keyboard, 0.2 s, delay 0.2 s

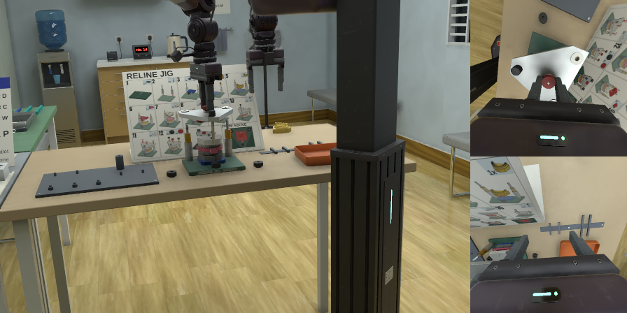R 88 217 1647, 0 100 -1, 97 0 24, 84. L -89 233 1460, 0 100 0, -48 0 88, 26. Base. Camera 413, -1 26 97, 100 5 0

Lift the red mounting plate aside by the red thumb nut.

R> a12 f2 s13 L> a34 r2 s14 x25
